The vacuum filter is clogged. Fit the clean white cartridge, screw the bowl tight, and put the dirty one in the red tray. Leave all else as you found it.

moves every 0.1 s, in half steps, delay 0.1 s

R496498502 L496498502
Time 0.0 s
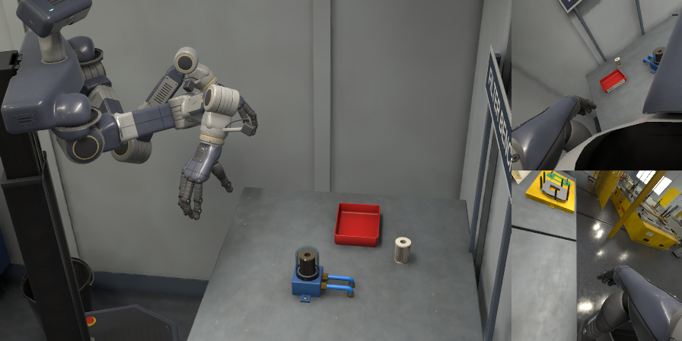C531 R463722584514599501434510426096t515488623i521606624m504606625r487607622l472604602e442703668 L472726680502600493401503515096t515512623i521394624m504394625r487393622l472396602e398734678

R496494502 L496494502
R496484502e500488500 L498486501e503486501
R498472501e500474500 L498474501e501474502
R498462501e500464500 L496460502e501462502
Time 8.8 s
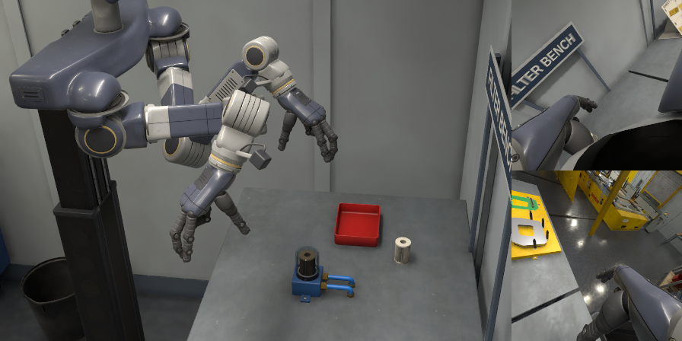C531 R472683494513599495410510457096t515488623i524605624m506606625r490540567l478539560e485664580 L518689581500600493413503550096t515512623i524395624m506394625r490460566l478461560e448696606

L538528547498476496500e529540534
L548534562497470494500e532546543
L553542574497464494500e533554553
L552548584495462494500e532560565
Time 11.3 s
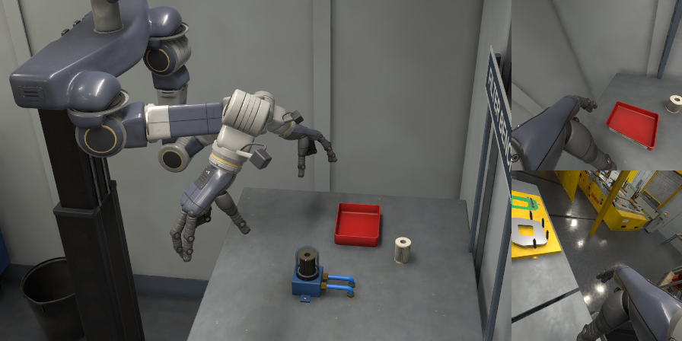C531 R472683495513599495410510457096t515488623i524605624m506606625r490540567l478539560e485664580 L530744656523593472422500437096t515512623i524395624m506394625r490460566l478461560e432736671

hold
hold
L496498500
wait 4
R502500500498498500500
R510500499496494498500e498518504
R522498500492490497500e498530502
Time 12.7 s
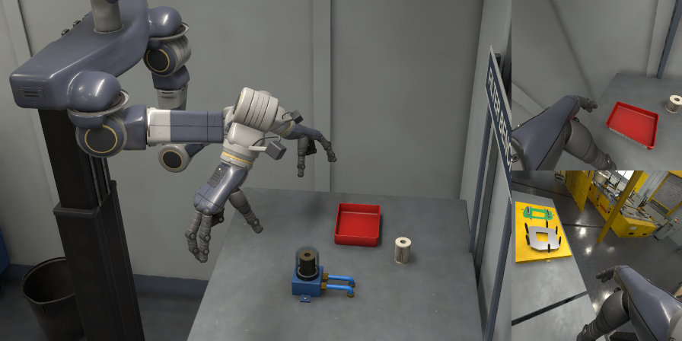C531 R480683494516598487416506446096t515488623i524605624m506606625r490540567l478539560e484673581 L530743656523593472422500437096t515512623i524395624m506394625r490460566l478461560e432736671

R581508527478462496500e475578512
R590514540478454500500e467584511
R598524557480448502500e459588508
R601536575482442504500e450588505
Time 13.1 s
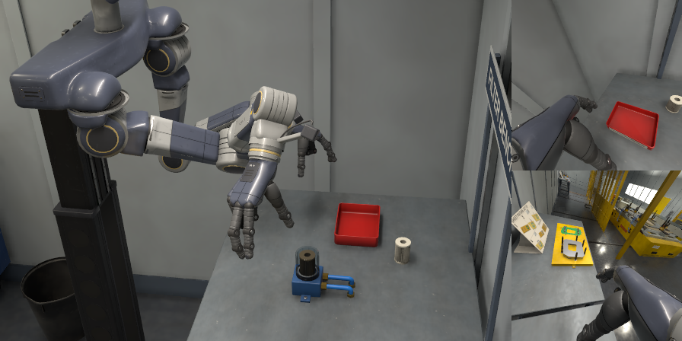C531 R498685500522595477435496424096t515488623i524605624m506606625r490540567l478539560e478690584 L530744656522593472422500437096t515512623i524395624m506394625r490460566l478461560e432737671

R599550595484438505500e444586503
R591566614489434509500e438584500
R578580631493432513500e433578496
R559594641497432516500e431568492
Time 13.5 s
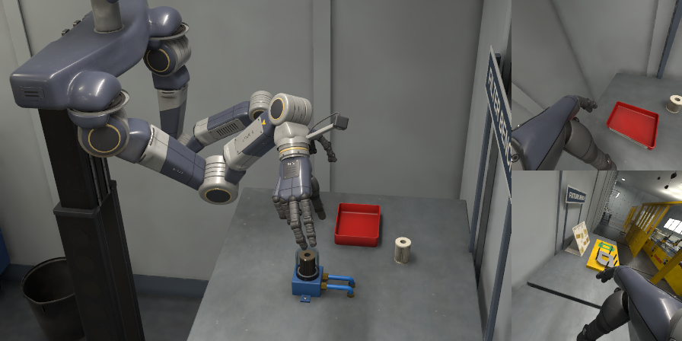C531 R521697520527594477477484404096t515488623i524605624m506606625r490540567l478539560e466710585 L530744656522593472422500437096t515512623i524395624m506394625r490460566l478461560e432737671

R535604645500434520500e429562488
R513610643502438522500e430554486
R492610637506442524500e434544484
R475604627508448523500e440536483
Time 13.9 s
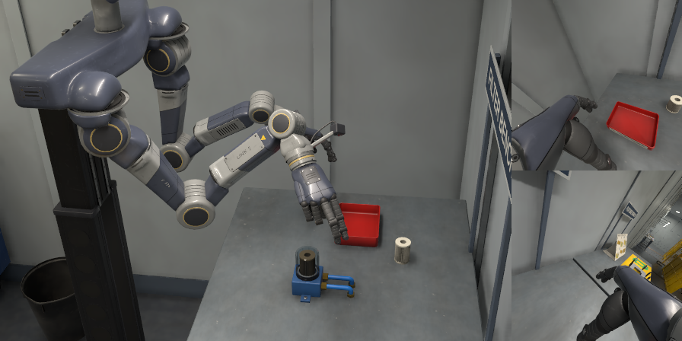C531 R530719552521597488527483405096t515488623i524605624m506606625r490540567l478539560e450724583 L530744656522593472422500437096t515512623i524395624m506394625r490460566l478461560e432737671

R464594610506456522500e448530485
R458580588506464520500e457522486
R460562568506472518500e467514487
R468544547505480514500
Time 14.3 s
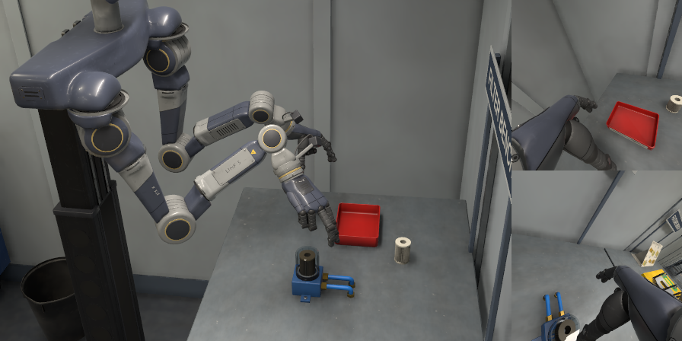C531 R522741577507600497560494420096t515488623i524605624m506606625r490540567l478539560e438731579 L530744656522593472422500437096t515512623i524395624m506394625r490460566l478461560e432737671

R478526526505488508500
R491508511
hold
R498498498500500500500
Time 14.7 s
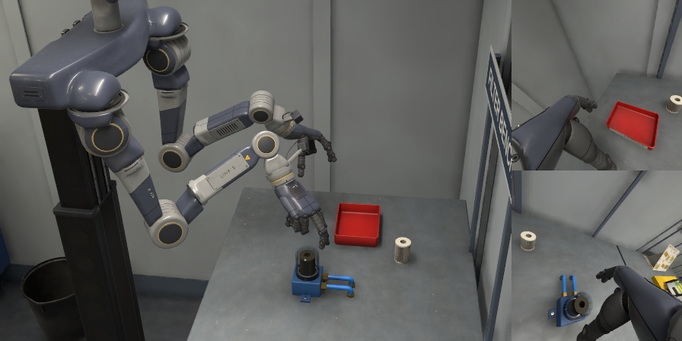C531 R518747584500600500568500427096t515488623i524605624m506606625r490540567l478539560e434732578 L530744656523593472422500437096t515512623i524395624m506394625r490460566l478461560e432736671

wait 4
R496498498
hold
hold
hold
R498510498500510500500t500507501i500490501m500492500
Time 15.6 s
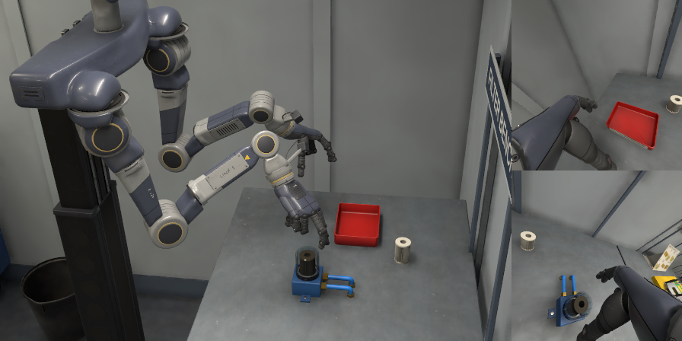C531 R517747584500600500568500427096t515488623i524605624m506606625r490540567l478539560e434732578 L530744656523593472422500437096t515512623i524395624m506394625r490460566l478461560e432736671

R498524498500520500500t500512501i500486501m500488500
R498536500500528500500t500512501m500488500
R500544500500534500500t500506500i500496500m500495500
R500546500500538500500m501500500
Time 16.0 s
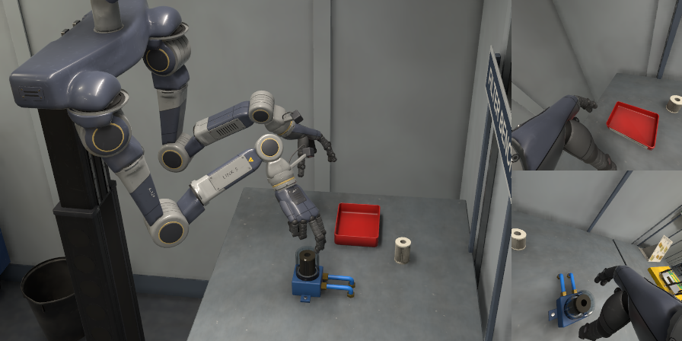C531 R517752584500600500557500418081t515498624i524592625m506596625r490540567l478539560e434732579 L530744656523593472422500437096t515512623i524395624m506394625r490460566l478461560e432736671

R498546500500538500500t500507501i500496500m500497500r500501499l501500499
R498544498500536500500t500502500i500499500m500497500
R500540498500534500500t500508500i500498500
R498532500500528500500t500498500i500502500
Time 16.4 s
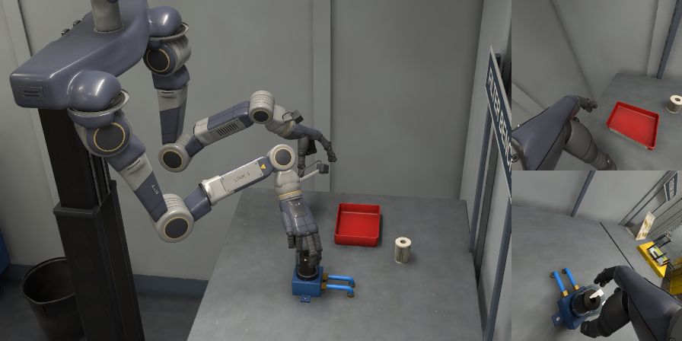C531 R518763584500600500532500405072t515504625i524590625m506592625r490540566l479539560e438730582 L530744656523593472422500437096t515512623i524395624m506394625r490460566l478461560e432736671

R498522500500524500500t500498500i500501500
R498512498500544500500
R498502498500568500500
R500498500500588500500
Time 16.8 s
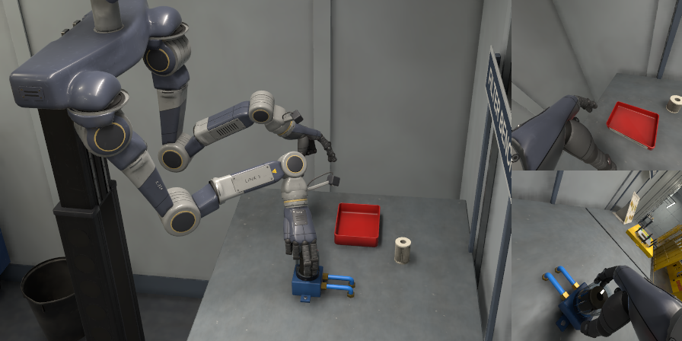C531 R518768584500600500506500400073t515503625i524591626m506592625r490541566l479539559e443727585 L530743656523593472422500437096t515512623i524395624m506394625r490460566l478461560e432736671

R500498500500602500500
R498498500500606500500
R496498498500602500500
R496498498500586500500
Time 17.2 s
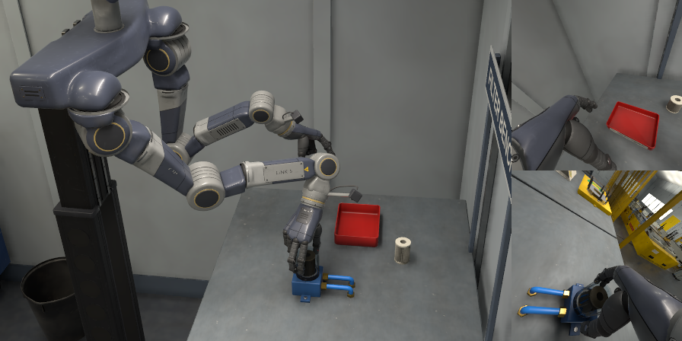C531 R518768584500600500437500422074t515503625i524591626m506592625r490541566l479539559e459714592 L530744656523593472422500437096t515512623i524395624m506394625r490460566l478461560e432736671

R496498498500564498500
R496498498500534498500
R498498498500510500500
hold
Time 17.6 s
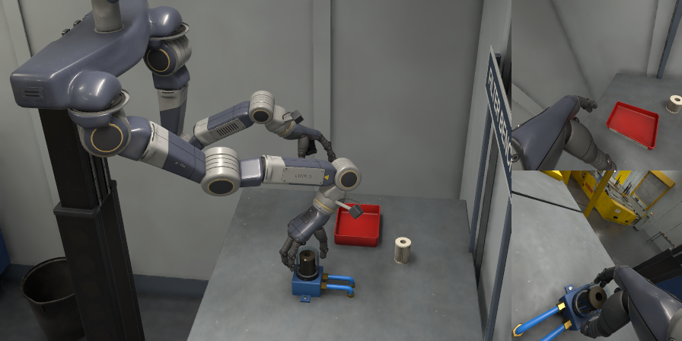C531 R518768584500600500408500461074t515503625i524591626m506592625r490541566l479539559e468705590 L530744656523593472422500437096t515512623i524395624m506394625r490460566l478461560e432736671

R498498498500500500500
Rt500503500i500496500m500496500
Rt500511500i500489500m500488500
Ri500489500m500488500
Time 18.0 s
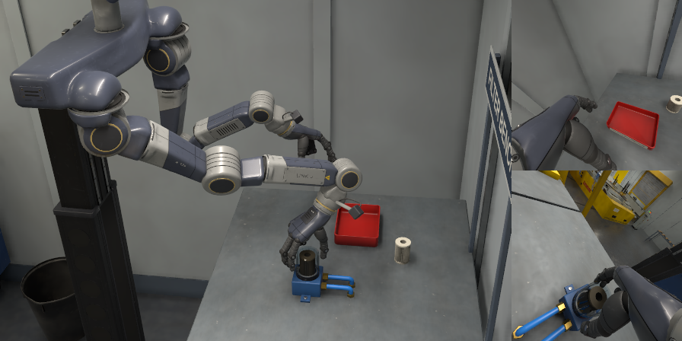C531 R518768584500600500408500461073t515503625i524590626m506591625r490541566l479539559e468704590 L530744656523593472422500437096t515512623i524395624m506394625r490460566l478461560e432736671

Rt500510500i500489500m500488500
Rt500508500i500500499m500495500
Rt500505499i499497499m500497499
Rt501522496i499489498m500490497r500500498l500501498
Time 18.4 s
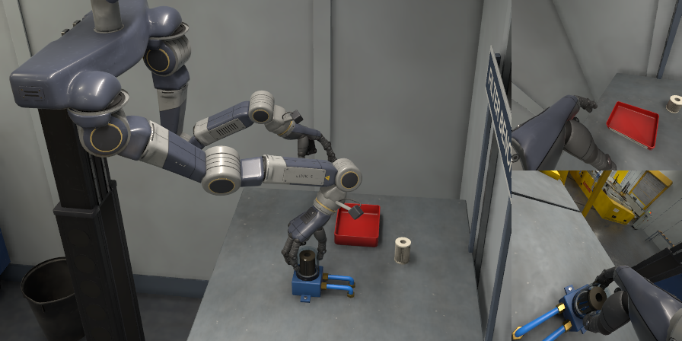C531 R518768584500600500408500461053t515512625i524581625m506580626r490541566l479539559e468704590 L530743656523593472422500437096t515512623i524395624m506394625r490460566l478461560e432736671

Rt503536490i498480497m500482494r500500497l500500497
R496498500500496500500t504540488i498478496m499480493
R498498498500480500500t504542487i498476496m499477493r500500497l501500498
R498498496500460500500i498475495r500500497l501501498
R499498494500430498500t502539488i498476496l501501498
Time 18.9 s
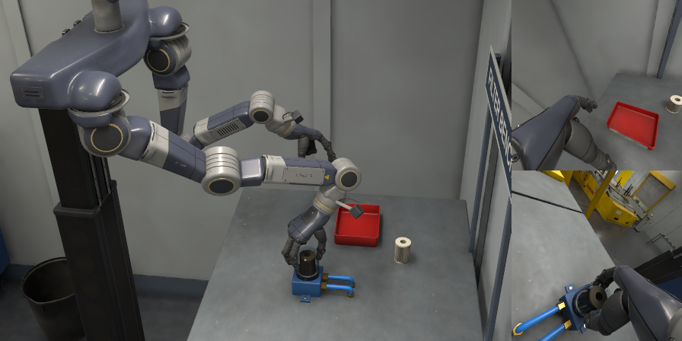C531 R518768584499600500411499455049t516515624i524581625m505579625r490540563l479539556e468705590 L530744656522593472422500437096t515512623i524395624m506394625r490460566l478461560e432736671

R501498492500402498500t498536490i499478496m501482495r500500497l500500498
R503498492500390498500t497531492i499482497m502485496l500500498
R503500494500386500500t497527494i500484498m502486497r500501497l500500498
R504500496500386500500t501523495i499487498m501488497l500501498
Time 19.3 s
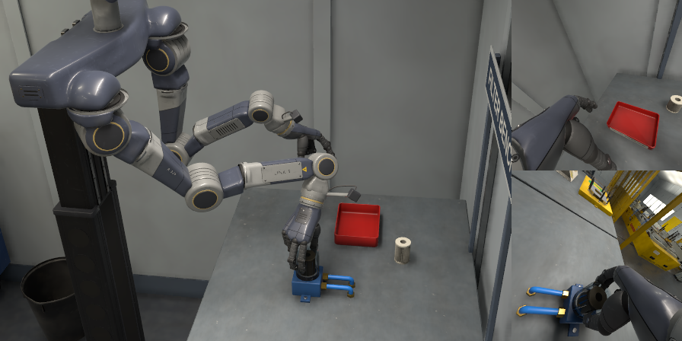C531 R518768584500600500456500410049t514514624i524580625m505578625r490540559l479540554e454719591 L529743656523593472422500437096t515512623i524395624m506394625r490460566l478461560e432736671

R502498498500388498500t503520497i499489499m501489498r500501498
R502500500500388498500t504518498i499490499m500490498r500501498l500501499
R500500502500388500500t504520497l500501499
R500500502502390500500t505526496i499488499m500488497r500501499
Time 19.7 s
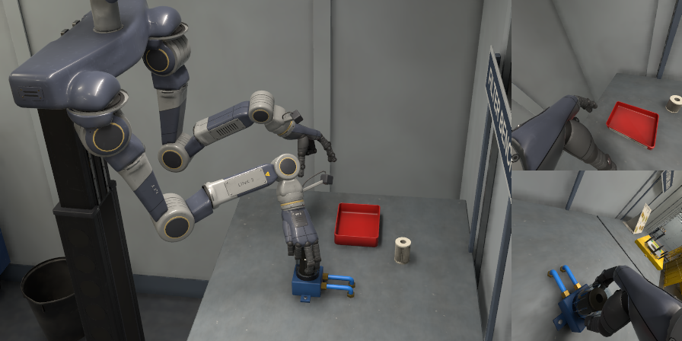C531 R518768583499600500538500407051t512512624i524579625m506578625r490541557l478541552e435731580 L530743656522593472422500437096t515512623i524395624m506394625r490460566l478461560e432736671

R500500502502390500500t505532493i499485498m500485496r499501499
R498500502502394498500t505536491i498482497m500483495
R498500504502398498500e461506471
R498500504500400500500e485502471
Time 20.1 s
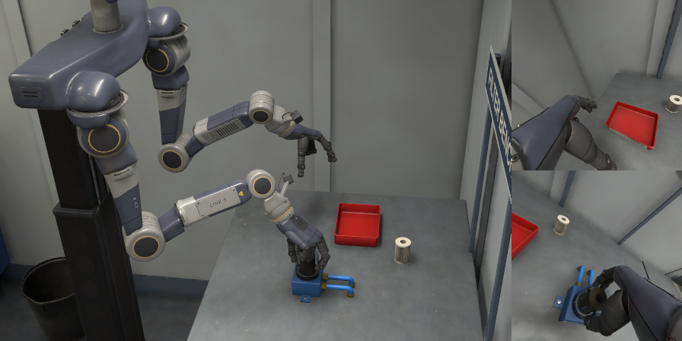C531 R518768583499600500594501465050t514513624i524579625m505578625r490542556l478542551e420736571 L530743656523593472422500437096t515512623i524395624m506394625r490460566l478461560e432736671

R498498504500402500500t504534492i499483497e507500469
R498498504502400500500t504532493m501484496e529496463
R496500504502394500500t504530493i499485497m501486496
R494500505500390500500t504527495i499486498m501487497
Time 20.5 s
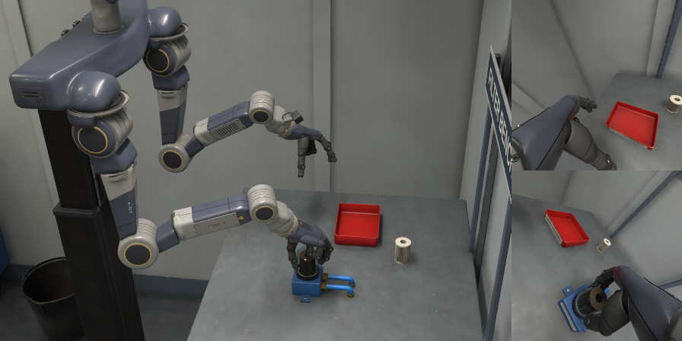C531 R519768583500600500592500538050t514513624i524579625m505578625r489543556l478542551e421736564 L530744656522593472422500437096t515512623i524395624m506394625r490460566l478461560e432737671

R494500505500390502500t504525495i498488498m500488497r500501500e584472452
R494500503500390502500t504523496m500489497
R494500501502388502500
R494500503500388502500t503525495i499486498m501488497
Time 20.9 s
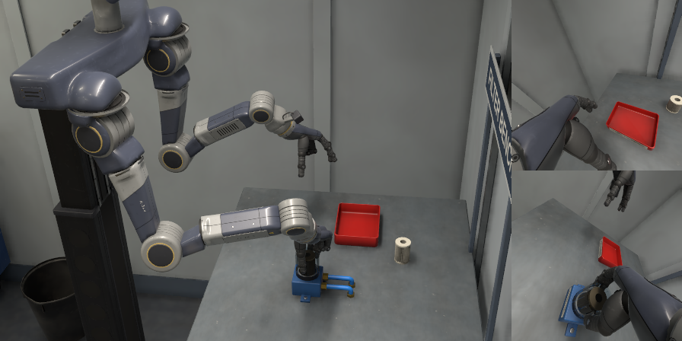C531 R519768583500600499534501594050t515513624i523579625m505578625r490543556l478542551e438730555 L530744656523593472422500437096t515512623i524395624m506394625r490460566l478461560e432737671

R494500501500390502500t503529494i499484498m501485496
R494498501500402502500t503532492i499482497m501484495
R494498499500422500500t503533492m500483495
R494498499500448500500
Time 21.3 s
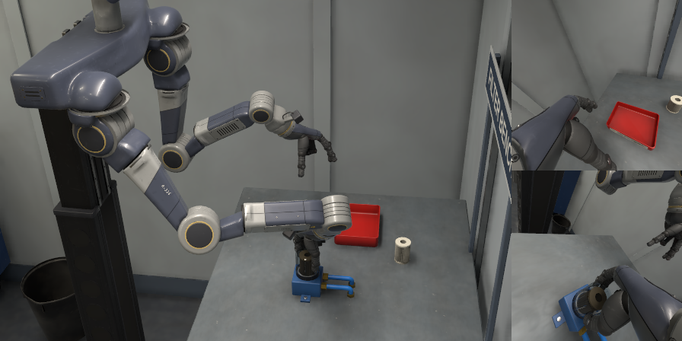C531 R519768584500600500456500590050t515514624i523579625m506578625r490543556l478542551e459716552 L530744656523593472422500437096t515512623i524395624m506394625r490460566l478461560e432737671

R494498497498476500500
Rt503531493i499483497m500484496
hold
Rt504529494i499484498m500485496
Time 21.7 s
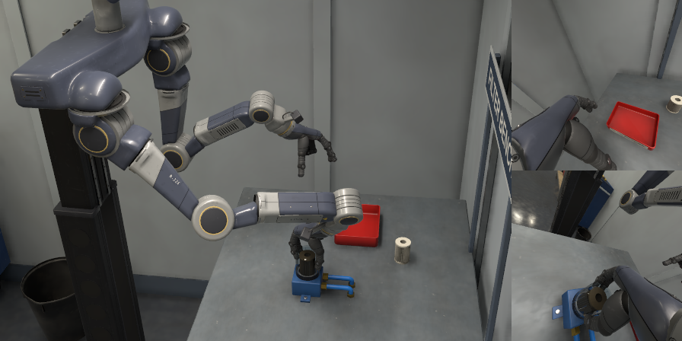C531 R519768584500600500436500577050t514514624i524579625m505578625r490543556l478542551e464712553 L530744656523593472422500437096t515512623i524395624m506394625r490460566l478461560e432737671

Rt502515498i499492499m500492498
Rt501500500i499500500m500499500
Rt500498500i500502500m500501500
Rt501497500i500503500m500502500
Rt501497500i500503500m500503500
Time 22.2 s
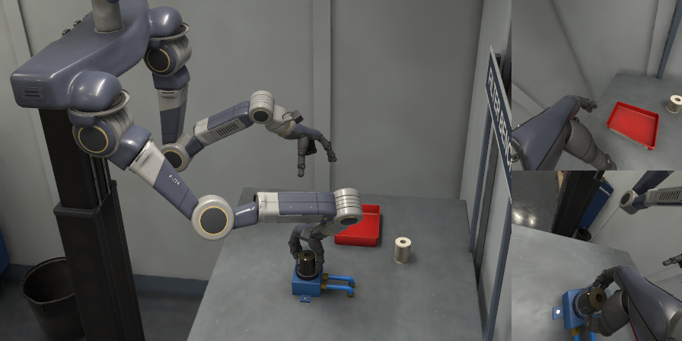C531 R518768583500600500436500577054t513511624i523581625m505580626r490543556l478542551e464712553 L530744656523593472422500437096t515512623i524395624m506394625r490460566l478461560e432737671

Rt501493500i500507500m501507500r500499502l500499501
Rt501494500i500505500m501508500r500500504l500499503
Rt501497500m501505500r500499504
Rr501497504l501499506
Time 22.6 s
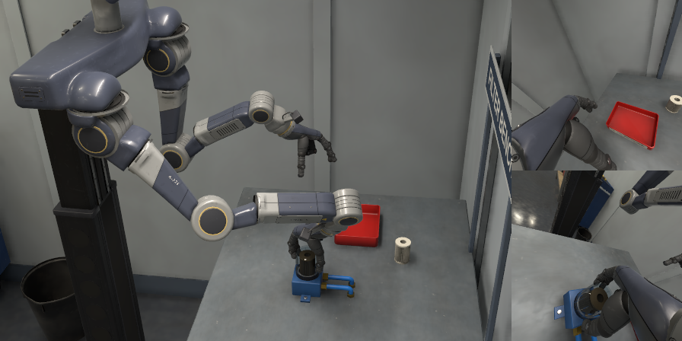C531 R518768583500600500436500577067t514505624i524587625m506588626r490543558l478541553e464712553 L530744656523593472422500437096t515512623i524395624m506394625r490460566l478461560e432737671

Rm500499500r500497504l501500503
R498500502500514500500r500499503l500500503
R498500500500538500500r500500502l500500502
R496500498500564500500r500500502
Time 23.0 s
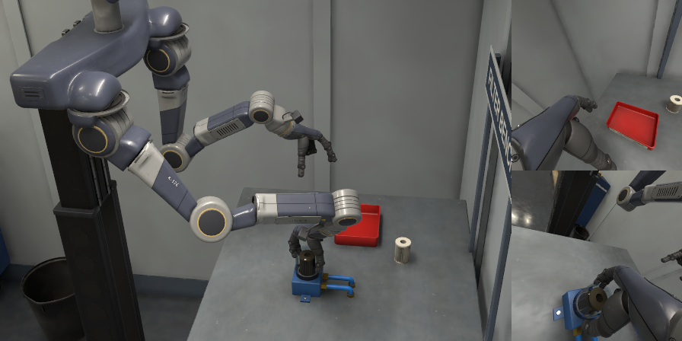C531 R518768583500600500442500582067t515506624i524587625m506588626r490540563l478540557e464712553 L530744656523593472422500437096t515512623i524395624m506394625r490460566l478461560e432737671

R496498500500590500500r500500502
R496498500500604500500r500500502
R496500500500608498500l501499501
R498500500500608498500r500500501
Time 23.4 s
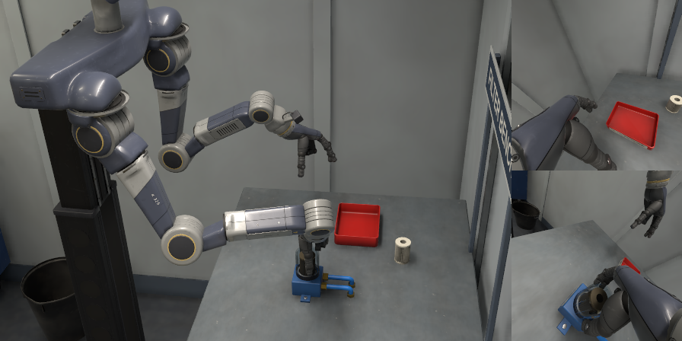C531 R518768583500600500508500600067t515506624i524587625m506588626r490540565l478540559e448725552 L530743656522593472422500437096t515512623i524395624m506394625r490460566l478461560e432737671

R498498500500608500500
R498498502500608500500
R498500502500606500500
R498500502498602500500
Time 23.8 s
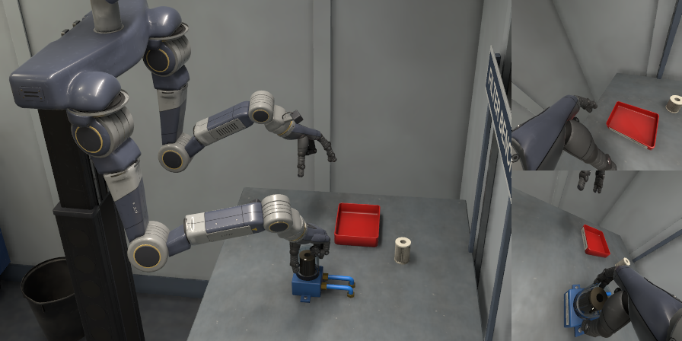C531 R518768583499600500579500562067t515506624i524587625m506588626r490540566l479539559e427734560 L530743656523593472422500437096t515512623i524395624m506394625r490460566l478461560e432737671

R498498502498600500500e463506533
R500500502498598498500e481502534
R498502504498598498500e503500530
R498500504498598500500
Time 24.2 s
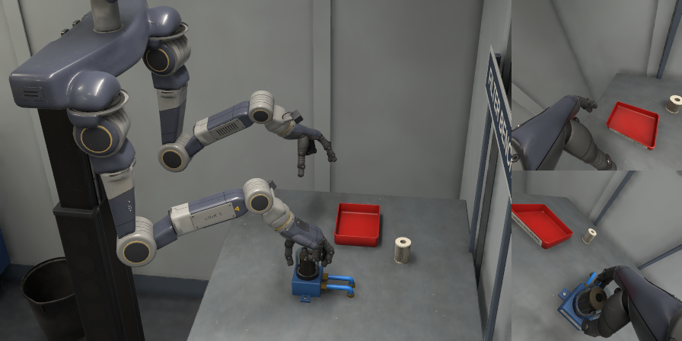C531 R518768583500600500600500490067t515506624i523587625m506588626r490540566l479539559e418736567 L530743656523593472422500437096t515512623i524395624m506394625r490460566l478461560e432736671

R500500504498602500500
R500500502498608500500
R498498502498610502500e583476547
R498498502498608502500
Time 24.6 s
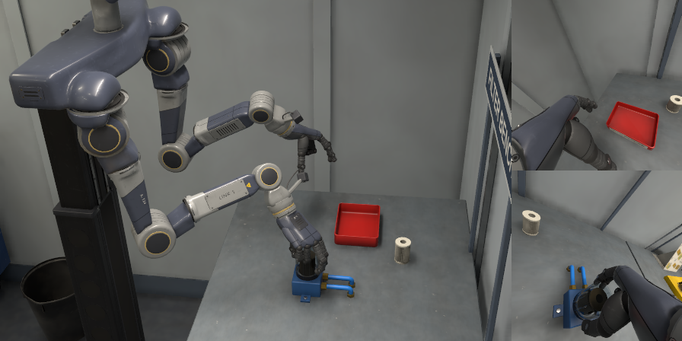C531 R518768583501600501563500422067t515506624i524587625m506588626r490540566l479539559e427735573 L530744656523593472422500437096t515512623i524395624m506394625r490460566l478461560e432736671

R499498506498608502500
R498498504498608502500
R496496502500608502500
R496496502500608502500
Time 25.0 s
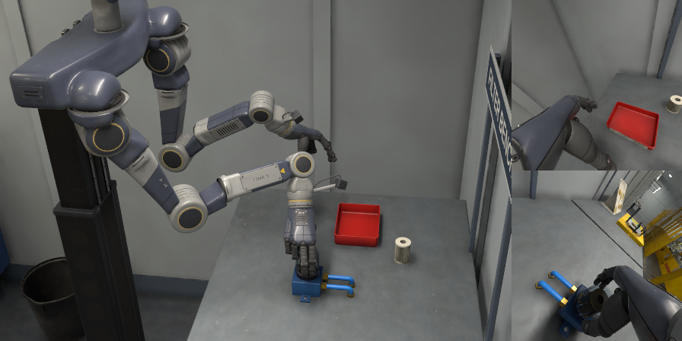C531 R518768583500600500485500401067t515506624i524587625m506588626r490540566l479539559e446726584 L530744656523593472422500437096t515512623i524395624m506394625r490460566l478461560e432736671

R498498502500608500500
R498498500500606500500
R496496500500588500500
R496496500500564500500
